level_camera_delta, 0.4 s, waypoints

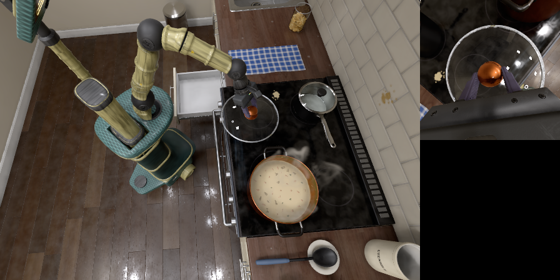R 159 806 454, 37 89 -27, -59 -1 -81, 49. Camera 1864, -3 93 36, 100 3 0

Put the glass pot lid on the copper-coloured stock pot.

R499397500500500500490
